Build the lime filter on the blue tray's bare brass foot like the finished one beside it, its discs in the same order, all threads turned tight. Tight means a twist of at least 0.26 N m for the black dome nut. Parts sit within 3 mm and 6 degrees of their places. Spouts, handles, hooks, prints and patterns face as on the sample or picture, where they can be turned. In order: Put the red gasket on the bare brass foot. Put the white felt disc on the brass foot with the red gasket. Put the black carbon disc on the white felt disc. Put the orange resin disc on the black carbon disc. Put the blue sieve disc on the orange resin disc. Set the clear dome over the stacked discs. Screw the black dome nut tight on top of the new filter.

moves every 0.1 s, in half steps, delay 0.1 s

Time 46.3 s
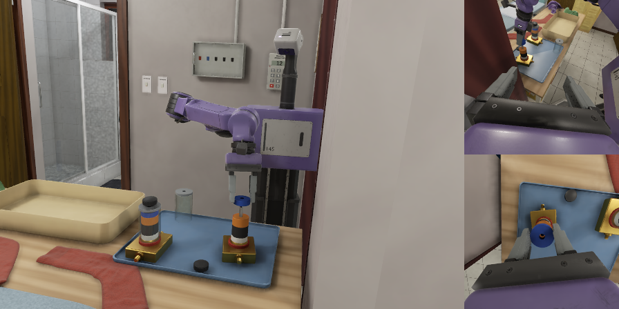C514 R512588472503596473401500490045e457533552 L584547522415549479481509598094e691542587

R500552500
R500550500
R500534500
R500518500
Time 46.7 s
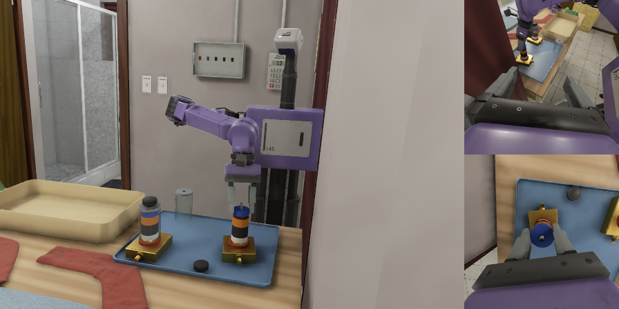C514 R512596472503596473400500490045e457536551 L584547521415549479481509598094e691542587

hold
hold
hold
hold
R500502500500498500519
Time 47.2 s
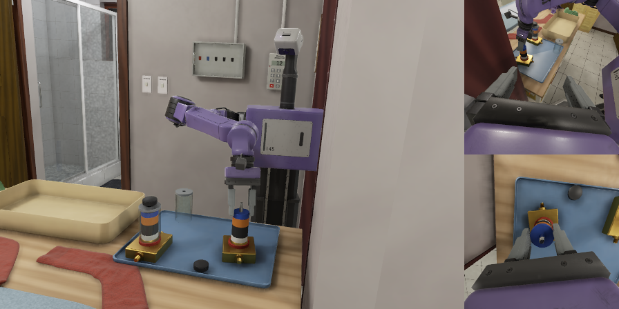C514 R512597472503596473400500490045e457536551 L584547522415549479481509598094e691542587

hold
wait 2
R500498500
hold
hold
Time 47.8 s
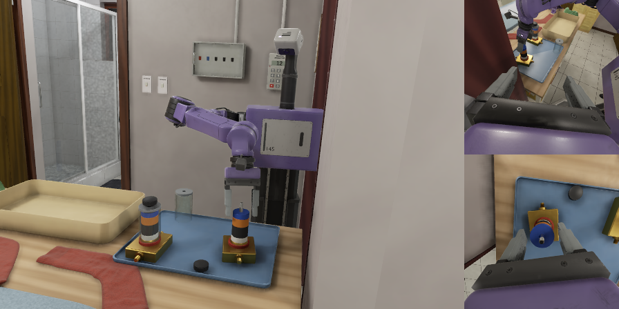C514 R512597472503596473401500489064e457536551 L584547522415549479481509598094e691542587

R496488530500500500514e479498516
R488478561
R474470593498504500500
R457472608498508500500
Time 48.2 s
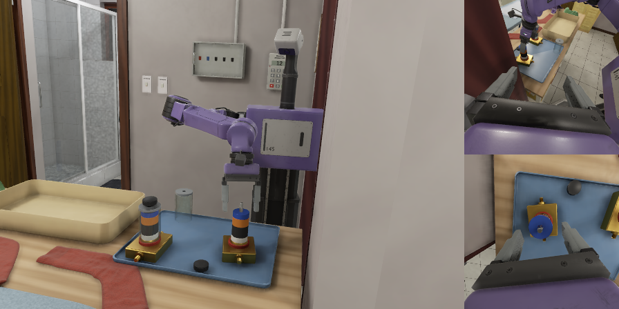C514 R511594480503596472401500490078e451534556 L584547521415549480481508598094e691542587

R436478612498516500500
R419486604500526500500e420510597
R406494596500532500500
R397498590500534502500
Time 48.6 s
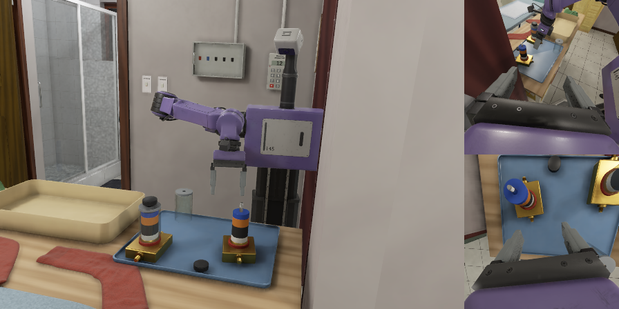C514 R498591499500595470400500503078e437535573 L584547522415549480481509598094e691542587

R391500587500534502500
R391502587498532502500
R391504587498532502500
R396510584498530502500
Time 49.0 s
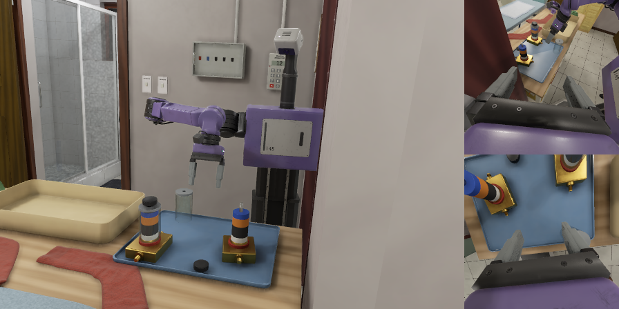C514 R479591514493595469403500522078e427544594 L584547522415549480481509598094e691542587

R409522572500528502500
R428534557500524500500
R457534534502516500500
R480528517
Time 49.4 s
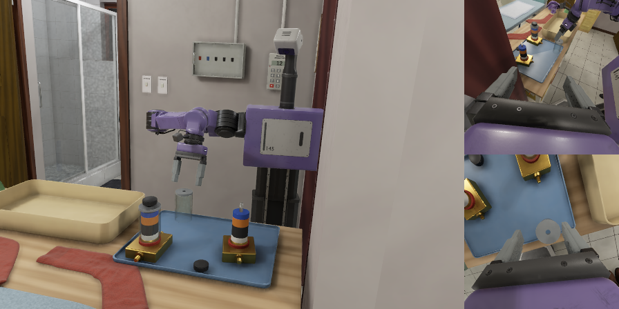C514 R465595525489594469407501536078e425557611 L584547522415549479481509598094e691542587

R495516503
R500508500
hold
hold
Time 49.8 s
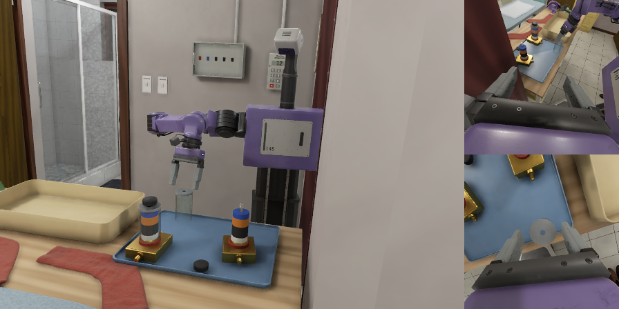C514 R464597526488595470407500537078e425558611 L584547522415549479481509598094e691542587

hold
R500520500
R500538500
R500548500
R500542500
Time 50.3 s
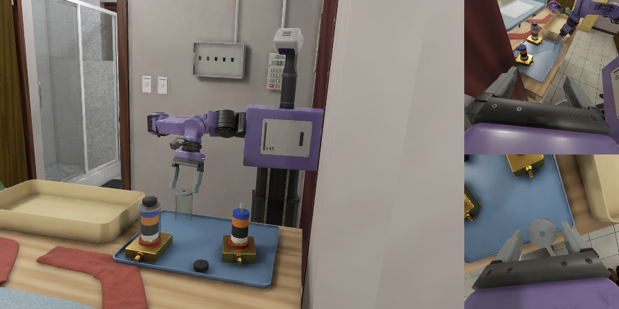C514 R464603526488595470407500537078e425558612 L584547522415549479481509598094e691542587

R500530500
R500516500
R500506500
hold
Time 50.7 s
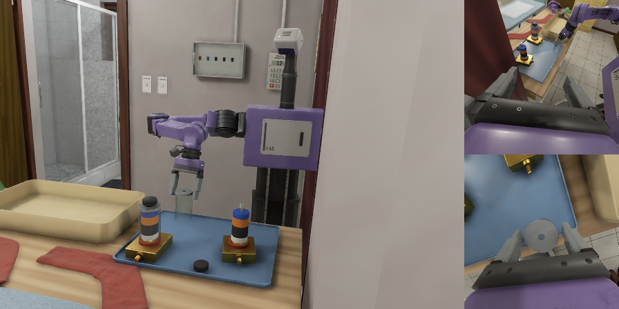C514 R464607526488595470407500537078e425559612 L584547522415549479481509598094e691542587

hold
hold
R500500500500500500480
hold
hold
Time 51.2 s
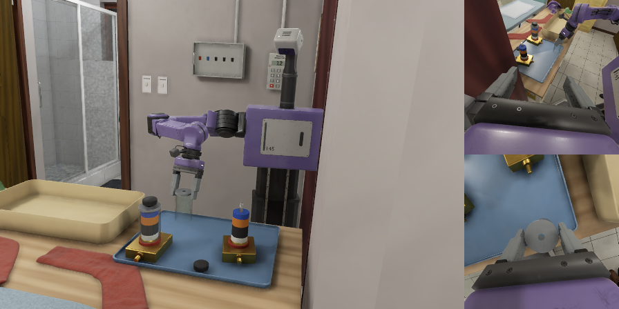C514 R464607526488595470407500537059e425559612 L584547522415549479481509598094e691542587

hold
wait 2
R516482481500496500500
R536462462498490500500
R555442439498486500500
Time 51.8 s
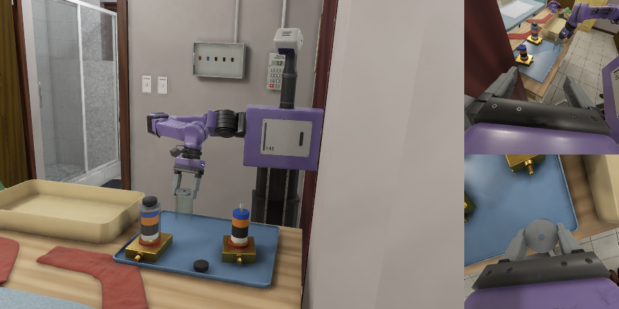C514 R467604523489595469406500535059e425556608 L584547522415549479481509598094e691542587

R567432427500482500500
R573424420500482500500
R573422420498480500500e533424403
R573422420498480500500e540434408
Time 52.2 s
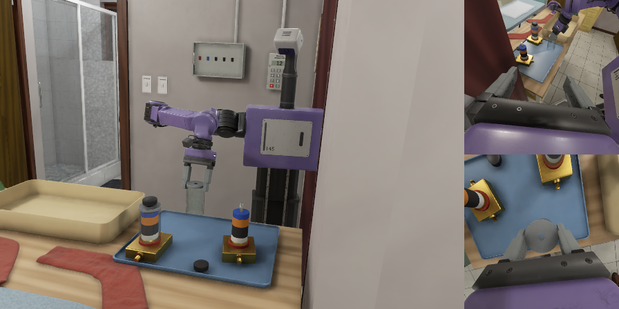C514 R479591509492595468403500525059e428541590 L584547521415549479481509598094e691542587

R572424422498480500500
R574424421498480500500
R574424421498480500500
R573424420498480500500
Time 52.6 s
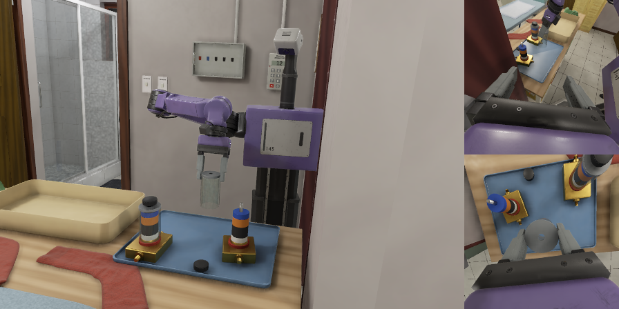C514 R492578495496594467401500513059e438530575 L584547522415549479481509598094e691542587

R573424420498480500500
R573424420498480500500
R571432420498482500500
R565468427498478500500e564494441
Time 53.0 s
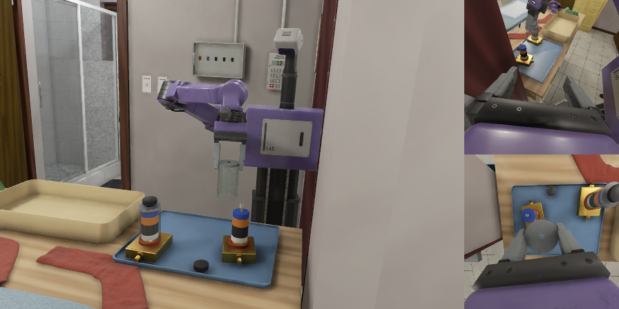C514 R505565481500594467400500501059e451522563 L584547522415549479481509598094e691542587

R555508439498478500500e546516450
R532542461498482500500
R512554482
R499544496
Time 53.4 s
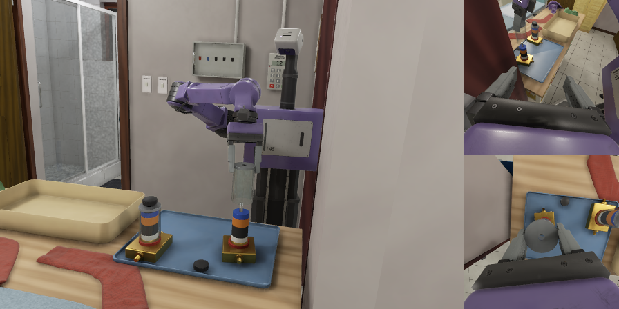C514 R513569473503594467401500489059e457525555 L584547521415549479481509598094e691542587

R496526501
hold
hold
hold
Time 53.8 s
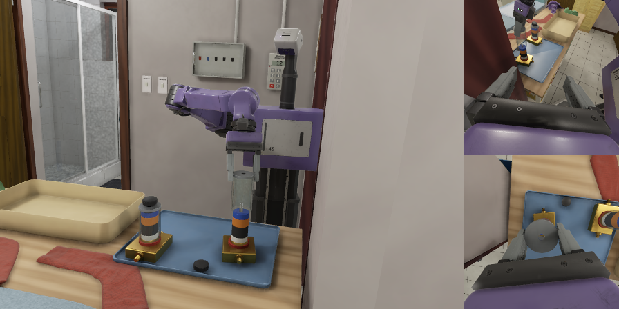C514 R512572473504594466401500489059e456526555 L584547522415549479481509598094e691542587

hold
hold
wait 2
R502508500
R500518500
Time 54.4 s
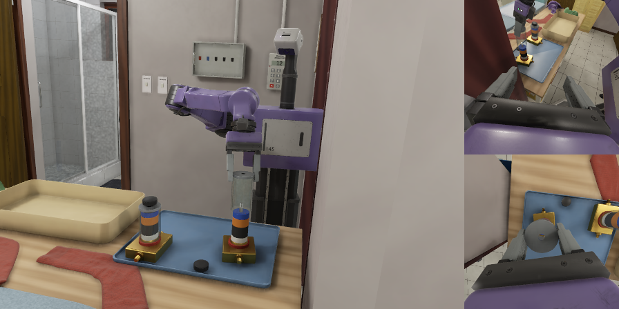C514 R512572473504594466401500489059e456526555 L584547522415549479481509598094e691542587

R500536500
R500550500
R500564500500500498500
R500572500e491532492
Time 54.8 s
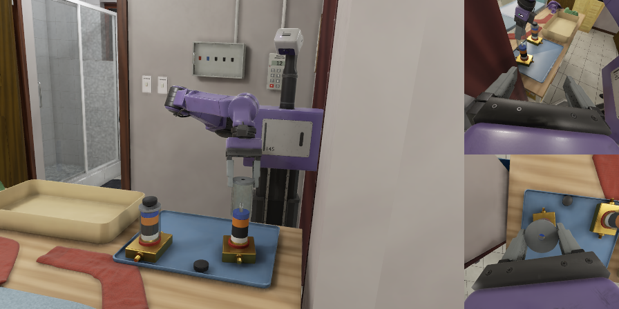C514 R512579473504594466401500489059e455529555 L584547522415549479481509598094e691542587

R500568500e491532492
R500556500e495526493
R500540500e497518495
R500528500
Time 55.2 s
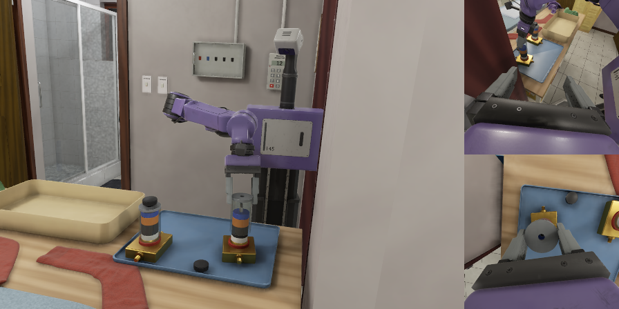C514 R512591472504594466401501489059e454534553 L584547521415549479481509598094e691542587

R502520500
R500518500
R500518500
R500518500
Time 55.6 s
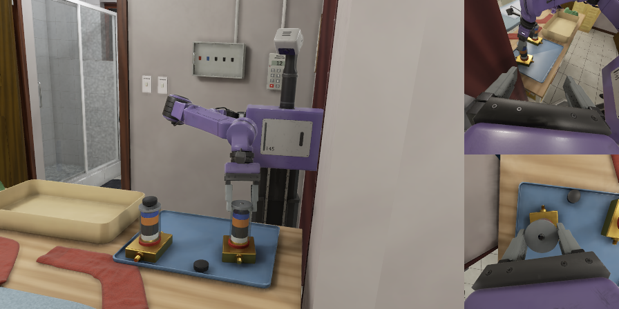C514 R512595472504594466401501489059e454535553 L584547522415549479481509598094e691542587

R500512502
hold
hold
hold
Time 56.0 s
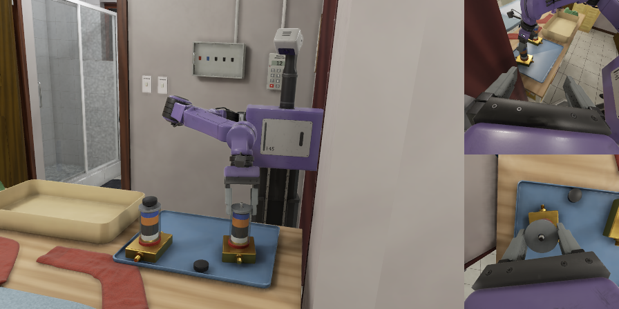C514 R512596473504594466401501489059e454536553 L584547522415549479481509598094e691542587

R500502500500500500518
hold
hold
hold
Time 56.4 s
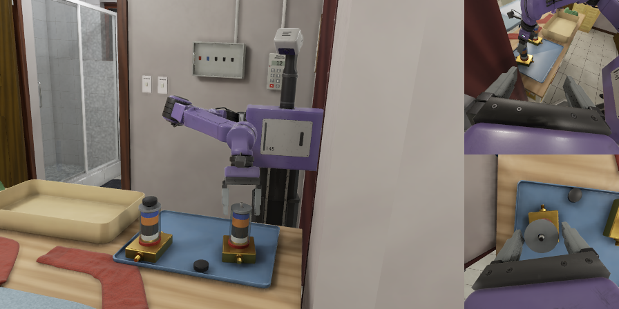C514 R512597473504594466401500489077e454536553 L584547522415549479481509598094e691542587

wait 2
R498468500502504500496
R493438495504508501500
R474418477508512500500
R450428456510516500500
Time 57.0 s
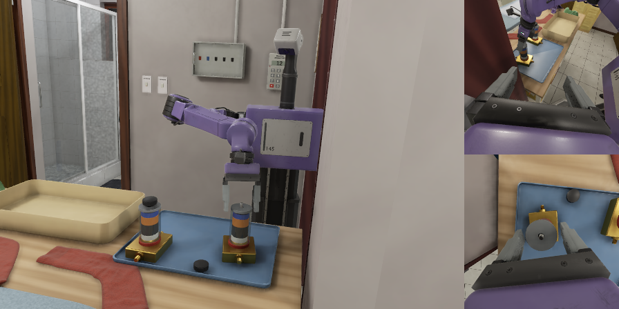C514 R511590472503595468400500492073e456532553 L584547521415549479481509598094e691542587

R427466433510516500500e526504481
R413510422510514500500e528528471
R412550420510514500500
R416572427508514500500
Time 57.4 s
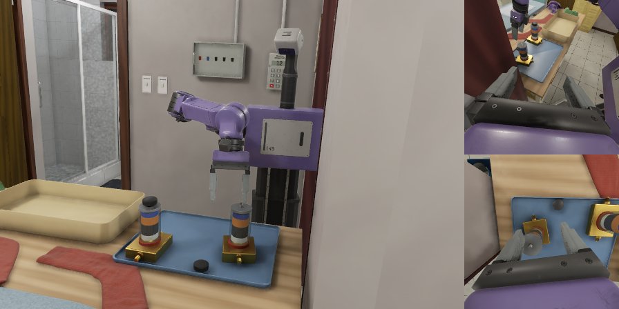C514 R499585460501597474400501502073e461535548 L584547522415549479481509598094e691542587

R435596445508514502500
R456614463508514502500
R477622481508512502500
R489618492506512501500e524558482
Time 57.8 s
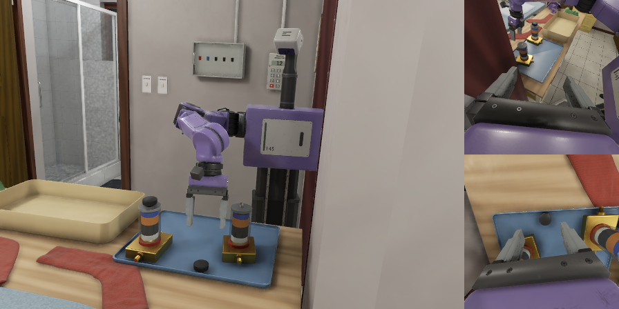C514 R488602451499598480401501510073e468545543 L584547522415549479481509598094e691542587

R496594499504508501500e514548489
R500564500502506500500
R500532502
hold
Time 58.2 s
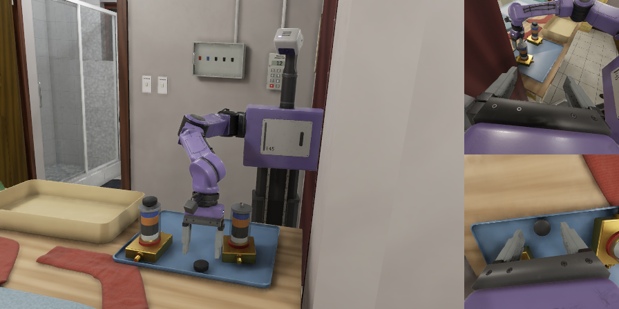C514 R487618450498599483401500515073e471551541 L584547521415549479481509598094e691542587

hold
hold
hold
R500516498500500500484
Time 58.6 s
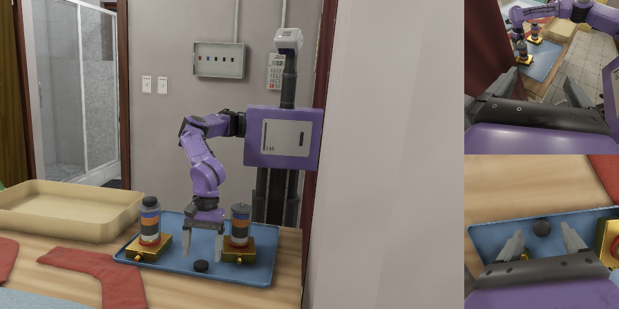C514 R487619451498599483401500516073e470551541 L584547522415549479481509598094e691542587

R500530498
R500540500
R500534500
R500522500
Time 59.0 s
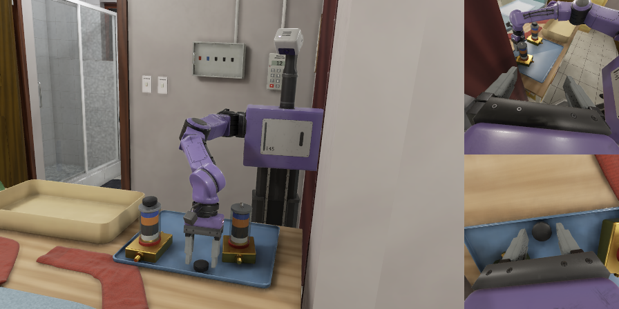C514 R487625450497599483401500516057e471554540 L584547522415549479481509598094e691542587

R500512500
R500506500
hold
hold
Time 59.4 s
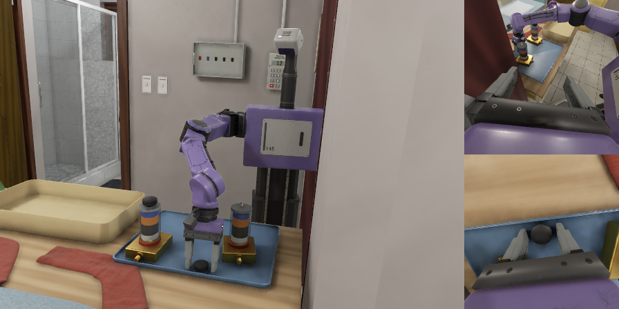C514 R487626450498599483401500516057e472555540 L584547522415549479481509598094e691542587

hold
R500500500500500500477
hold
hold
hold
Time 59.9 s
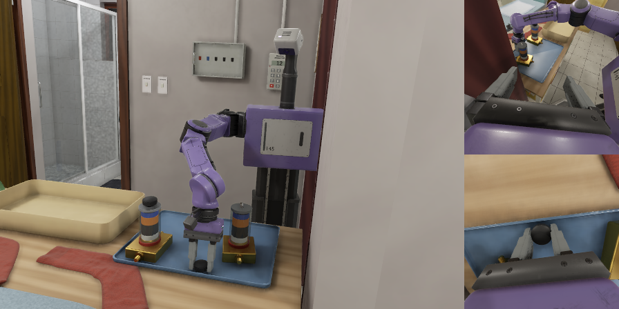C514 R487626450498599483401500516037e472555540 L584547522415549479481509598094e691542587

hold
R500498500500500500496
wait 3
R500470500500494500500
R500436500500488500500
R500400500500480500500
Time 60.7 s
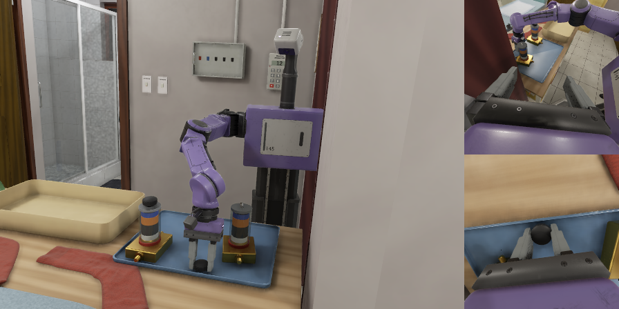C514 R487624450498598483401500514037e471553541 L584547521415549479481509598094e691542587

R502382502500476500500e486452509
R507372505500474500500e488452510
R514372513500472500500e485452515
R531382528500470500500
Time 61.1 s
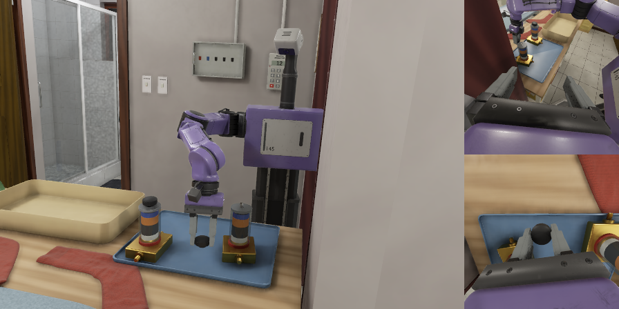C514 R488603451500598482400500499037e468544543 L584547522415549479481509598094e691542587

R550400546500470500500
R571424567500472500500
R584444580500474500500
R589464587500474500500
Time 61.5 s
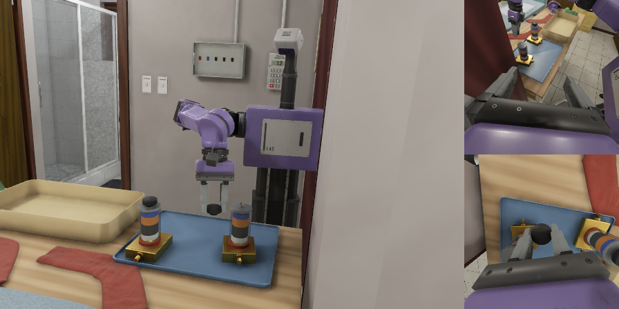C514 R497586459503598482402500481037e463535548 L584547522415549479481509598094e691542587

R588480584500476498500e476482520
R565504562502478498500
R540522536502484498500
R517526516502490498500
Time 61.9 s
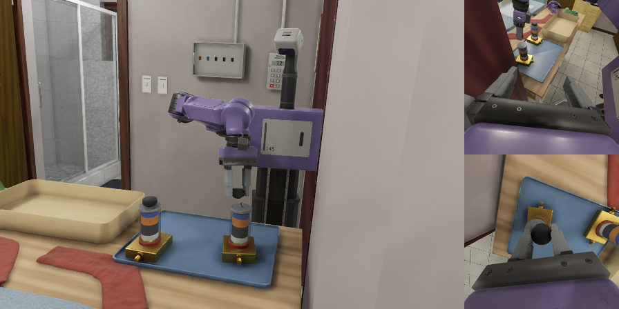C514 R511582472506598482406499467037e459533550 L584547522415549479481509598094e691542587

R505518505
hold
R500504502
hold
